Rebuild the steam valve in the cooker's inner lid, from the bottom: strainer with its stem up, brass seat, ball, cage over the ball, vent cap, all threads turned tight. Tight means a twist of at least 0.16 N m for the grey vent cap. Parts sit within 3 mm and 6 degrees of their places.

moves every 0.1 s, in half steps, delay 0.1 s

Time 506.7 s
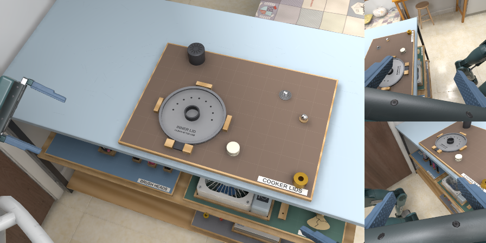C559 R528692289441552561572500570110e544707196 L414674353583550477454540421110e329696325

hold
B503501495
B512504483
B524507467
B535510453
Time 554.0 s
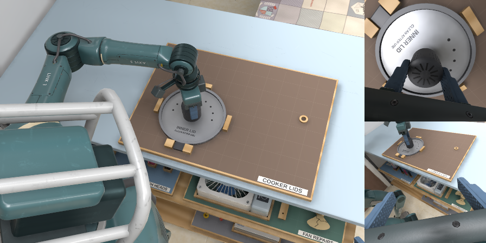C559 R548692289470552580594500535110e526708198 L484739402501600500476500597054e408682411

L498500502502496502510
L498500502502490502509
L498500500502466500500
L500500500502440500500e502496500
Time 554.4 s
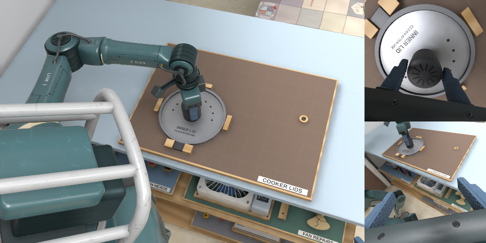C559 R548692289470552580594500535110e526708198 L483739402500600500474500597064e409682411

L500500500502420500500
L502500500500406500500
L500500500500402500500
L500500500500400498500
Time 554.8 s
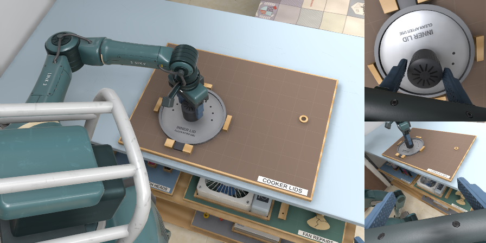C559 R548692289470552580594500535110e526707198 L483739402500600501432499574063e409682410

L500500500500402498500
L500500500500400500500
L500500500500400500500
L502500500500400500500
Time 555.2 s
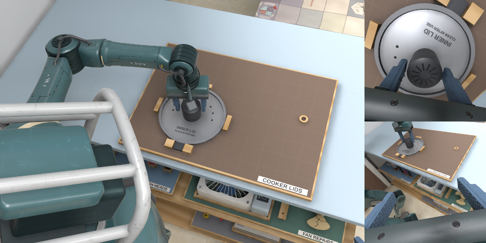C559 R548692289470552580594500535110e526707198 L483739402500600501400500497063e409684410

L500500500500400500500
L500500500502400498500
L500500500502400498500
L500500500500400500500e500500500
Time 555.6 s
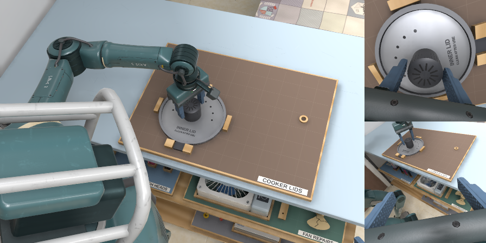C559 R548692289470552580594500535110e526707198 L483739402500600501424500435063e409686410

L500500500500400500500
L500500500500400498500
L500500500500398498500
L500500500500400500500
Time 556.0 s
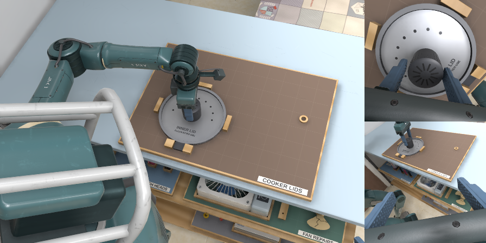C559 R548692289470552580594500535110e526707198 L483739402500600501499501400063e408687410

L500500500500400500500
L500500500500404500500
L500500500500414500500
L502500500502432500500
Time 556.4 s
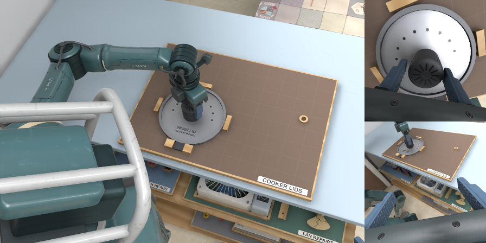C559 R548692289470552580594500535110e526707198 L483739402500600501568501427063e409689409

L500500500502462500500
hold
hold
hold
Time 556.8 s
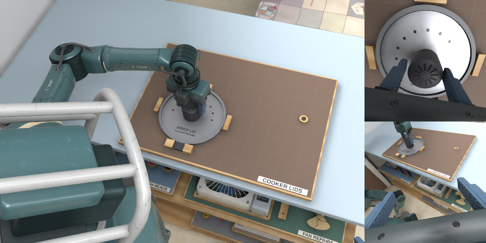C559 R548692289470552580594500535110e526707198 L483739402500600501588501453063e409690409

L500500500500504500460
L500500500500512500460
L500500500500536500460
L500500500500560500490
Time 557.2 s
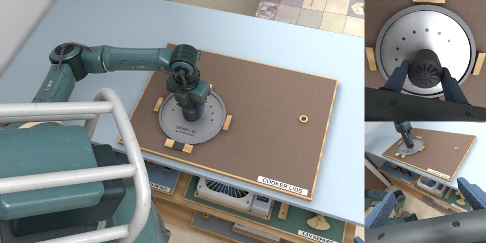C559 R548692289470552580594500535110e526707198 L483739402500600501586501449055e409690409

L500500500500582502490
L500500500500600502490
L500500500498608502500
L500500500500608502500
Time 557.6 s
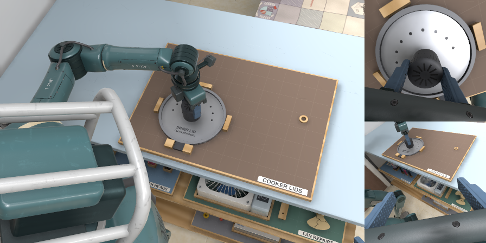C559 R548692289470552580594500535110e526707198 L483739402500600501551501414054e409688409

L500500500500608500500
L500500500500608502500
L500500502500610502500
L500500502498608502500
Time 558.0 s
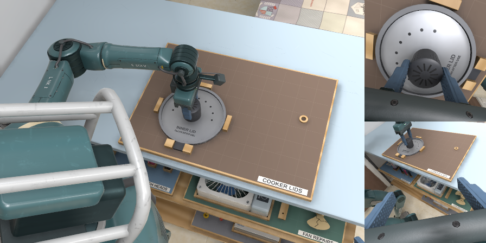C559 R548692289470552580594500535110e526707198 L483739402500600501462501407054e409687410

L500500502498606502500
L500502500498608502500
L500502500500608502500
L500502500500608502500e504488502
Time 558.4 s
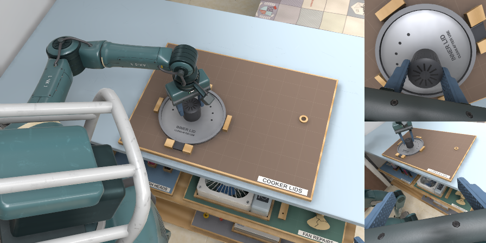C559 R548692289470552580594500535110e526707198 L483739402500600501406501465054e408685410

L500500500500608502500
L500500500500606504500
L500500500500596504500
L500500500502582502500
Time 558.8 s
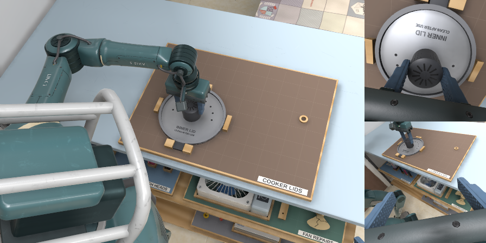C559 R548692289470552580594500535110e526708198 L483739402501600501411500545054e408683410

L500500500502566502500
L500500500502552502500
L500500500502538502500
L500500500502528502500
